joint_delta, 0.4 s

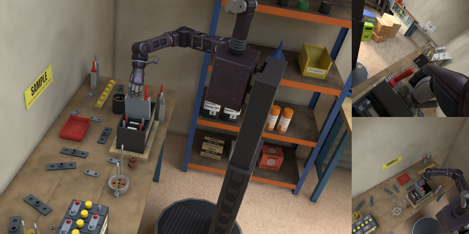R joints 80 24 -87 94 108 -64 -51, 431 53 1081, 1 0 -100, -40 92 0, 6, tips 13 30 104, 17 49 106, 3 47 105, -11 45 102, -24 45 92. Torso joints 806. Base. Camera -167 1325 2011, 24 -77 -59, -91 -39 13

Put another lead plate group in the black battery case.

R498489502473503491485494t499535479i500476487m501490495r501493497l500500500 B500500500
